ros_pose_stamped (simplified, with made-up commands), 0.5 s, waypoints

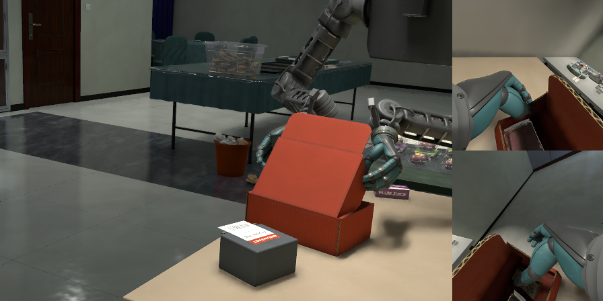R 540 -132 959, 70 46 -55, 38 -89 -25, 80, tips 15 -1 124, 20 97 125, 4 90 126, -12 91 122. L 535 109 960, 76 -27 -58, -22 -96 17, 0, tips 15 -39 124, 21 -50 123, 5 -52 124, -13 -52 121. Base. Camera 1759 680 1312, -76 -61 -23, -64 77 6
right_pose: {position: {x: 0.5396, y: -0.1316, z: 0.9585}, orientation: {x: -0.873, y: -0.118, z: -0.428, w: 0.203}}
right_gripper: {position: 0.0797}
right_thumb: {thumb_x: 0.0149, thumb_y: -0.0013, thumb_z: 0.1245}
right_index: {index_x: 0.0203, index_y: 0.0968, index_z: 0.1245}
right_middle: {middle_x: 0.0041, middle_y: 0.0901, middle_z: 0.1256}
right_ring: {ring_x: -0.0122, ring_y: 0.0908, ring_z: 0.1221}
left_pose: {position: {x: 0.5349, y: 0.1095, z: 0.9604}, orientation: {x: 0.888, y: -0.061, z: 0.439, w: 0.124}}
left_gripper: {position: 0.0000}
left_thumb: {thumb_x: 0.0148, thumb_y: -0.0389, thumb_z: 0.1240}
left_index: {index_x: 0.0210, index_y: -0.0504, index_z: 0.1232}
left_middle: {middle_x: 0.0050, middle_y: -0.0522, middle_z: 0.1241}
left_ring: {ring_x: -0.0128, ring_y: -0.0521, ring_z: 0.1210}
base: {forward: 0.0000, left: 0.0000, turn_left: 0.000}

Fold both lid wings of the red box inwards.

right_pose: {position: {x: 0.5281, y: -0.1334, z: 0.9645}, orientation: {x: -0.873, y: -0.115, z: -0.428, w: 0.203}}
right_gripper: {position: 0.0826}
right_thumb: {thumb_x: 0.0151, thumb_y: -0.0021, thumb_z: 0.1244}
right_index: {index_x: 0.0206, index_y: 0.0959, index_z: 0.1249}
right_middle: {middle_x: 0.0041, middle_y: 0.0954, middle_z: 0.1249}
right_ring: {ring_x: -0.0128, ring_y: 0.0958, ring_z: 0.1212}
left_pose: {position: {x: 0.5350, y: 0.1092, z: 0.9589}, orientation: {x: 0.889, y: -0.064, z: 0.435, w: 0.126}}
left_thumb: {thumb_x: 0.0195, thumb_y: -0.0757, thumb_z: 0.1040}
left_index: {index_x: 0.0193, index_y: -0.0326, index_z: 0.1137}
left_middle: {middle_x: 0.0050, middle_y: -0.0440, middle_z: 0.1197}
left_ring: {ring_x: -0.0123, ring_y: -0.0494, ring_z: 0.1198}
base: {forward: 0.0005, left: 0.0001, turn_left: 0.000}
